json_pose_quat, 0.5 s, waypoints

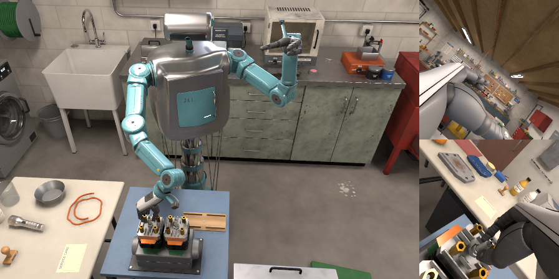R 570 -356 999, 0 -1 -100, -22 -98 1, 7, tips 13 31 125, 19 61 126, 7 45 70. L 512 152 1592, 27 -96 5, -92 -28 -27, 96, tips 15 12 123, 21 -106 124, 4 -106 125. Base. Camera 1383 -418 2015, -73 28 -62, 36 93 0
{"right": {"position": [0.570, -0.356, 0.999], "rotation": [0.003, 0.994, -0.110, -0.001], "gripper": 0.007, "thumb": [0.013, 0.031, 0.125], "index": [0.019, 0.061, 0.126], "middle": [0.007, 0.045, 0.070]}, "left": {"position": [0.512, 0.152, 1.592], "rotation": [0.356, 0.488, -0.485, 0.632], "gripper": 0.096, "thumb": [0.015, 0.012, 0.123], "index": [0.021, -0.106, 0.124], "middle": [0.004, -0.106, 0.125]}, "base": [0.000, 0.000, 0.000]}

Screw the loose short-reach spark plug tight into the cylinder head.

{"right": {"position": [0.571, -0.357, 1.000], "rotation": [0.005, 0.994, -0.110, -0.003], "gripper": 0.000, "thumb": [0.013, 0.047, 0.123], "index": [0.022, 0.045, 0.122], "middle": [0.007, 0.045, 0.069]}, "left": {"rotation": [0.356, 0.488, -0.485, 0.633]}}
